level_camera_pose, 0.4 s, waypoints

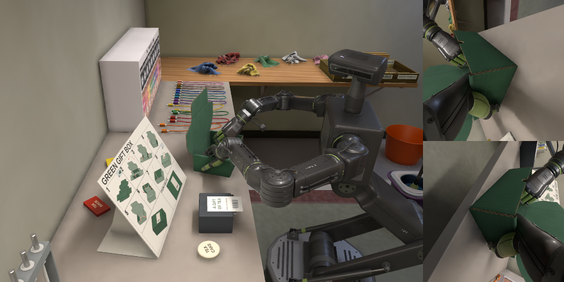R 55 783 1393, -62 72 33, -32 15 -93, 5, tips 13 38 123, 21 58 123, 4 58 123, -12 57 120, -27 63 109. L -11 782 1182, -70 70 10, -32 -18 -93, 17, tips 13 -32 124, 21 -65 124, 4 -64 124, -13 -63 122, -28 -65 109. Base. Camera 804, 1 49 87, 100 -2 0
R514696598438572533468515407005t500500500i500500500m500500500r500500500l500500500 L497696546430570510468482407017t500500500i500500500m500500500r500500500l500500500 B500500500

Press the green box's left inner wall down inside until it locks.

R514699598436570532470515406000t505528486i499493498m500498499 L496700546425565510470480407003t502492498i500497501
